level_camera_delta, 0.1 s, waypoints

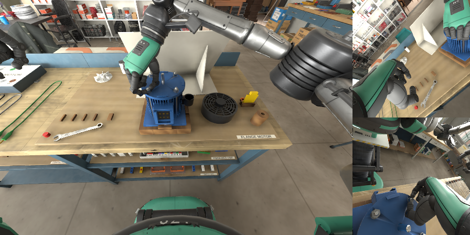R -86 234 289, -1 100 0, -68 0 -74, 3, tips 17 33 107, 18 59 109, 7 43 75, -10 40 66, -21 39 60. L -337 136 220, 0 100 0, -15 0 -99, 11, tips 17 -28 107, 18 -66 108, 6 -43 74, -10 -40 66, -22 -39 59. Base. Head -2 43. Camera 411, 0 78 63, 100 -1 0

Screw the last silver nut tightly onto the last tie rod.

R501500501500540500498t501502497i501496497m500500499r500500500l501500499 L500500500500501500501t500500500i500500500m500500500r500500500l501500498 B500500500
